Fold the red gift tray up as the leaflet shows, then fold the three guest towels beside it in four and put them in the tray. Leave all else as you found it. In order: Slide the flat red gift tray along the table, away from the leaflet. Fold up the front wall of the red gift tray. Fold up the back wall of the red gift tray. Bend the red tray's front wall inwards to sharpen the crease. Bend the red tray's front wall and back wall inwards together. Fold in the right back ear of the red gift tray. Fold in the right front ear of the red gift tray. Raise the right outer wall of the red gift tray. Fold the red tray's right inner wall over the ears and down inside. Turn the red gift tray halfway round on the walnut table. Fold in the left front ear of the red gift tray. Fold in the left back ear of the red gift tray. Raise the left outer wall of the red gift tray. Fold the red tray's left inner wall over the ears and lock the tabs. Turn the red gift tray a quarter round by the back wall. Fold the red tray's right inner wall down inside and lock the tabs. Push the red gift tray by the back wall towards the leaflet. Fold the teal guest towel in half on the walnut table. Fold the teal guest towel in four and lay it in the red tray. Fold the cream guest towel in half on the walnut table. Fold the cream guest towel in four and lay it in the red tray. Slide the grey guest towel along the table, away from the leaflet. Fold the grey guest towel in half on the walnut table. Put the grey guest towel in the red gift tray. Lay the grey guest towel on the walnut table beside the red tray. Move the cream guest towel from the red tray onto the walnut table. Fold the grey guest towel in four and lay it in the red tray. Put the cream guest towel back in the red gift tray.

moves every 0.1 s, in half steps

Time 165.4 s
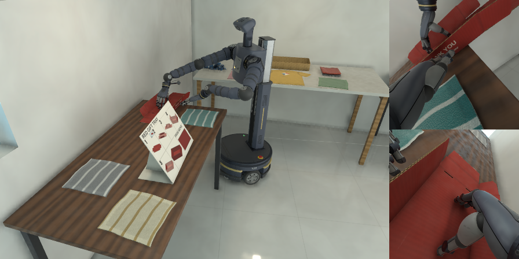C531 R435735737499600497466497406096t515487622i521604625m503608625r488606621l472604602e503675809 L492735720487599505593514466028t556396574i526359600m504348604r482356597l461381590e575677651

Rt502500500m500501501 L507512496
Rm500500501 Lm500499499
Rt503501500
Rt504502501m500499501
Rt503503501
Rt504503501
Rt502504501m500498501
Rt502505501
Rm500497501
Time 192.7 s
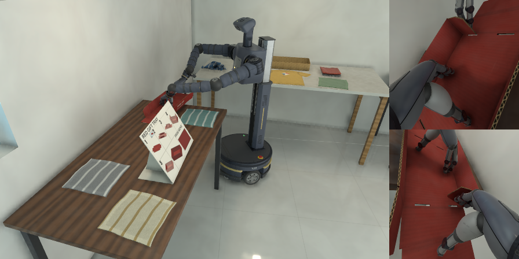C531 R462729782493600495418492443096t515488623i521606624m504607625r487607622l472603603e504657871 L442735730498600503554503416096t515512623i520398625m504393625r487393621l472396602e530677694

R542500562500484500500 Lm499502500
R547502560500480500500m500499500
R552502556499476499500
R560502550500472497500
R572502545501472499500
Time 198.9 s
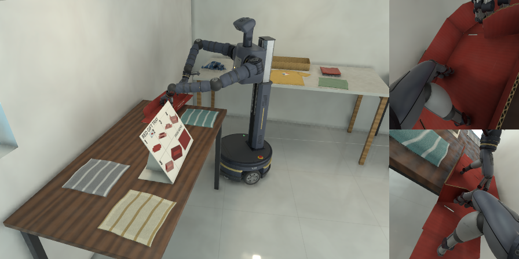C531 R472729776496600492462491408096t515488623i521601625m504606625r487607622l472603603e504647869 L442735730498600502554503416096t515511622i521397625m504394625r487393621l472396602e530677694

R503496560t500501501i500498501m500499500r500499500l499500500
R506496574496500501500i500503500
R507498581489500502500t500502501m500498500r500497500l500499500e557526591 Lm500501501
R510504587480500508500m500498500
R512510584474500510500i500499500m501500500r500497500l499500500
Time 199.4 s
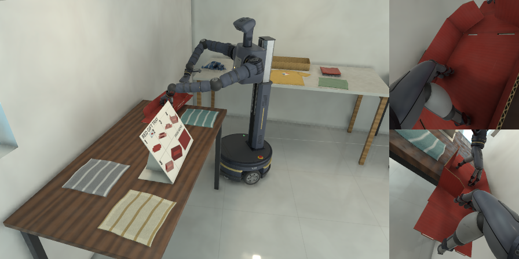C531 R474728797492598481462480410096t515490624i521603625m504604625r487604622l473599605e516652889 L442735730498600502554503416096t515511623i521397625m504394625r487393621l472396602e530677694

R512514568474500510500t500508502i500495501m500499500l499502499e582564577
R509518557476500509500t500502500i500499500
R508522553478498509500t500509502i500496501m500496500r500498500l500501500
R504522545481498509500t500499499i500500499
R503524541481500509500r500499500
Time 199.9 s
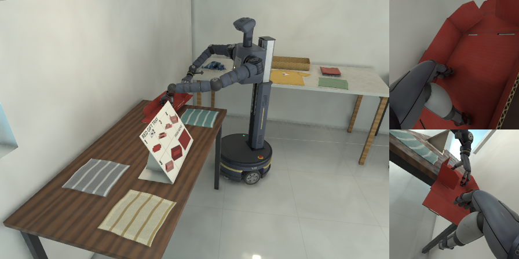C531 R477733810484591461465458416088t515496625i521598626m504601625r487601622l472600605e536668905 L442735730498600502554503416096t515511623i521397625m504394625r487393621l472396602e530677694

R501524537480500508500r500499500l500501499
R503526530481500506500t500502500i500499500m500498500r500498500l500499500
R505524523483500508500t500501500i500499500
R506524519483500508500l500499501
R506524519484500506500
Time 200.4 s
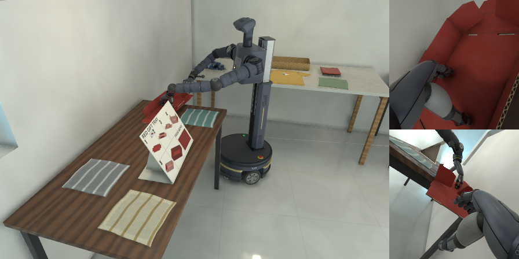C531 R478738817478582447469442424088t516496624i521598625m504599625r487599622l472600605e547679908 L442735730498600503554503416096t515511623i521397625m504394626r487393621l472396602e530677694

R506530519483500508500t499501500i500499500m500498500r500498500l500497502 Lm499500500
R506544519477500510500l500498501
R505558517468500513500t500502500i500498500m499500500r500497500l500498501e558614457
R498562504466500513500t500507501i500495501m500499500e551626434
R496556493470500512500t500502500i500498500r500499500e532608426
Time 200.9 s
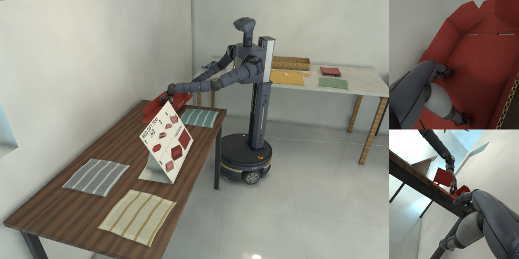C531 R479750820470563428476422442081t515500625i521594626m504597625r488596622l472597606e560704899 L442735730498600502554503416096t515511623i521396625m504394625r487393621l472396602e530677694

R496534490484500506500m500498500
Rt500498500
R496500498500500500500i500501500 Lm500501500
Rt500499500 Lm500501500
Lm501500500
hold
Lm500500501
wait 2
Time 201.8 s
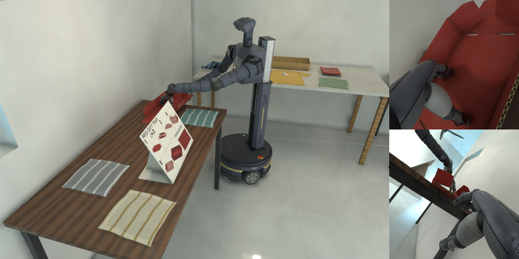C531 R479752819469559425478419446082t515498625i521595625m504596625r488596622l472597606e562711893 L442735730498600502554503416096t515511623i521395625m504394625r487393621l472396602e530677694

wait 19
Lm500500499
hold
hold
Lm500500501
hold
hold
hold
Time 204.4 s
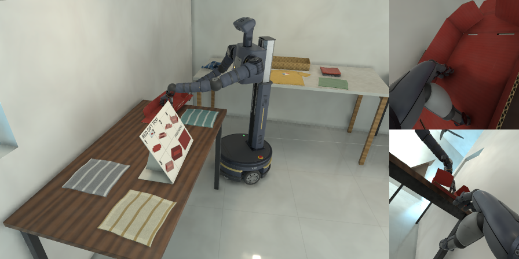C531 R479752819469559425478419446082t515498625i521595625m504596625r488596622l472597606e562711893 L442735730498600502554503416096t515511623i521395625m504394625r487393621l472396602e530677695

hold
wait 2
R488516478486500505500t500501500i500498500r500498500l500499501e502544455
R480528455473500512500t500509501i500495501m500497500r500497500l500497501e496580408
R475518438468500513500t500503500i500498500m500499500l500498501e490578392
R473496438473500512500t501514501i500493501m500496500r500497500l500498501e485558399 Lt500497501
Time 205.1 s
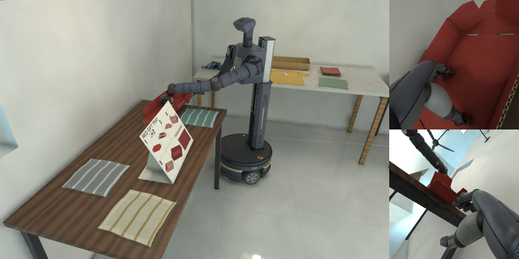C531 R475755809465541416484409462075t515503625i521592626m504594625r488593622l473594607e561723878 L442735730498600502554503416096t515511623i521395625m504393625r487393621l472396602e530677694

R473474438474500510500t500499499i500499499e486544409
R474458440474500510500t500506500i500496500m500497500r500497500l500497501e489534418
R474444442476500509500t501517499i500490500m500494500e492528420
R475438447478500509500t501523498i499487500m500492500r500497500l500497501e494524421
R476434448483500508500t501518497i500489499m500492499e492514436
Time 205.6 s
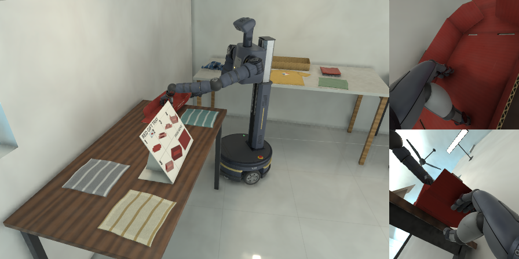C531 R468740794463519409493402483041t516525624i521578626m504584625r488589622l473591609e558733855 L442735730498600502554503416096t515511623i521395625m504394625r487393621l472396602e530677694

R479432451484500506500t499487500i500505500m500501500r500496500l500497501e489506456
R479434454486500505500e487502468
R480438458490500504500r500498500e487500477
R482444463m500504501e488498484
R483450464i500504500e488498487
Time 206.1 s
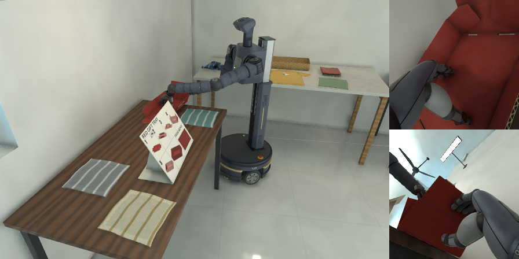C531 R464723783462509408497400491061t515509625i521584626m504586625r488586622l473588609e555733847 L442735730498600502554503416096t515511623i521395625m504394625r487393621l472396602e530677694

R482458460i500504499m500501500e485498484
R480466458e482498481
R487482471e488498487
Ri500499500m500501500e497498494
hold
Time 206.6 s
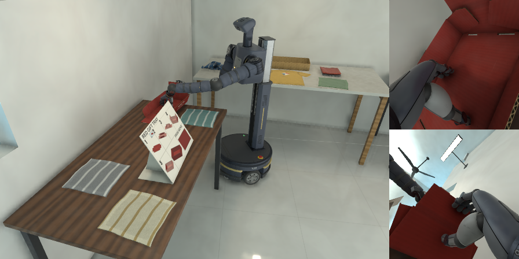C531 R461717776462509408497400491062t515508625i521586625m504585625r488586622l473588609e551733843 L442735730498600502554503416096t515511623i521395625m504394625r487393621l472396602e530677694

hold
hold
hold
hold
Lm500499500
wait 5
Rm500500501
hold
R496498493
R489492480506500497500
R486486470513500493500
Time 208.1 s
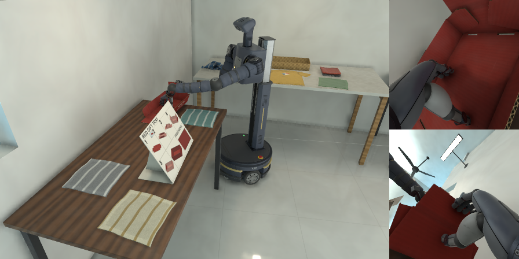C531 R460717774462511408496401490062t515508625i521586625m504585626r488586622l473588609e551732843 L442735730498600502554503416096t515511623i521395625m504394625r487393621l472396602e530677694

R487488474523500490500
R489492480532500487500m500501500e479484557
R492496483536500486500
R494498484536500486500m500501500
R494502484535500484500
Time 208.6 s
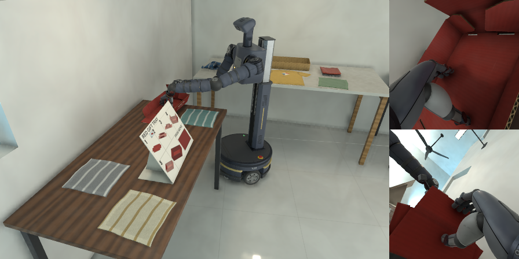C531 R458715769465539415485408463062t515508625i521586625m504586626r488586622l473588609e544727856 L442735730498600502554503416096t515511623i521395625m504394625r487393621l472396602e530677694

R494502484535500484500m501500500
R492504486536500486500
R492504486536500486500
R494506484535500484500m501499500
R494508484535498484500t500501500i500498501m500499500r500499500l500499500e428404534
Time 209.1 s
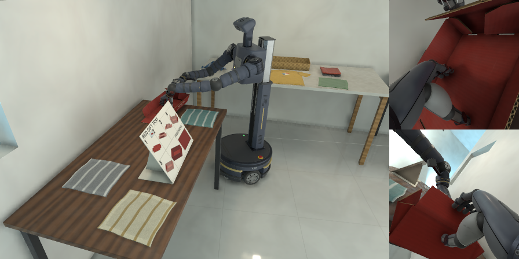C531 R457716766472568433474427437062t515508625i521586625m504586625r488586622l473588609e528709872 L442735730498600502554503416096t515511623i521395625m504394625r487393621l472396602e530677694

R495510486535498484500t500505500i500496500
R495512488536500483500t501512499i500493500m500497500r500497500l500497500
R496516490536500483500t501523497i500487499m500494500 Lm501499501
R496518493532500484500t500498500i500499500m500497501
R496520496520500489500t499491500i500499500m500497500
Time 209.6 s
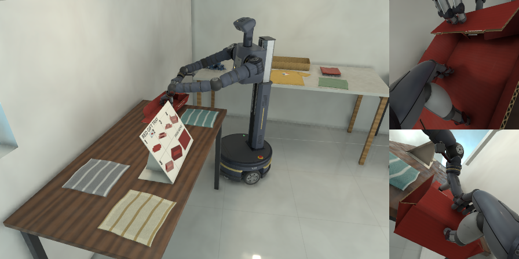C531 R456717765481588456467452419048t516520624i521582625m504585625r488583622l473585609e515691873 L442735730498600502554503416096t515511623i521395625m504393626r487393621l472396602e530677695

R497518497510500493500t499488500m499497500
Rt500495500m499496500
Rt500499500
Rm499495501 Lm501500500
Lt501497500
Rm499494501
Lm501500499
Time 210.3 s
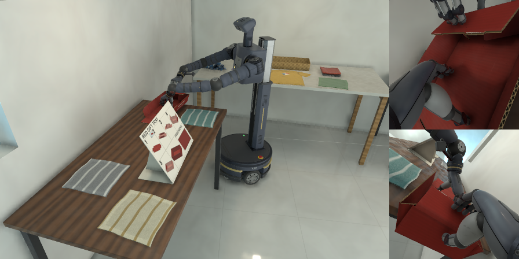C531 R456717765482589458466454418058t515511624i521582625m504584625r488583622l473585609e514691872 L443735729498600502554503416096t515511623i521395625m504392626r487393621l472396602e530677695

hold
Rm500493500 Lm500501500
Lt502496501m500501500
hold
Rm499493501 Lm500502501
Rm499492501
hold
R497522500 Lm499502501
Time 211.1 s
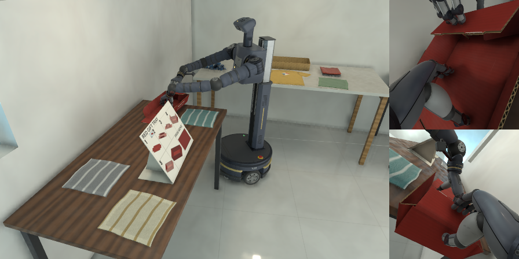C531 R456717765482589458467454418057t515511624i521582625m504583626r488583622l473585609e514691872 L443735730498600502554503416096t515511622i521395625m504393625r487393621l472396602e530677695

Lt503496501
Rm500492500
Lm499503500
hold
hold
Rm499492499
Lm500502501
Rm499491499
Rm500491500
hold
hold
Lt503497501
hold
Lt504497501
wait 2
Rm500490499
Lm500502500
hold
Rm499490500
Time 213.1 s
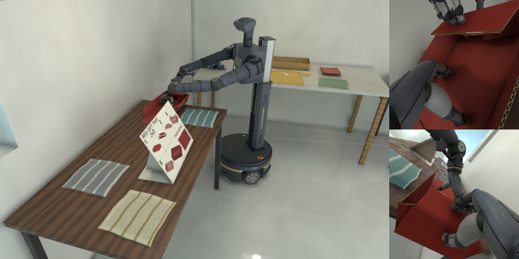C531 R456717764482589458467454418057t515511624i521582625m504583625r488583622l473585609e514691872 L443735730498600502553503416096t515511622i521395625m504394625r487393621l472396602e530677695

hold
Lm500501501
hold
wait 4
R498520504494500500500
R500518508484500504500
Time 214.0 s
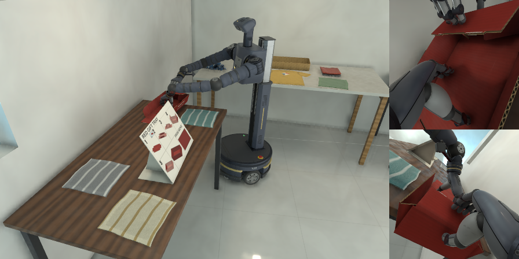C531 R456717765480587454468450420056t515511624i521582625m503582626r488583622l473585609e514691872 L442735729498600502554503416096t516511622i521395625m504394626r487393621l472396602e530677695

R501514510480500505500m500490499 Lt503497501m500501500
R501510507480500505500m501492499
R500508503487500504500m501495499
Rm501497499
Rm501499499 Lt502497501m499500500
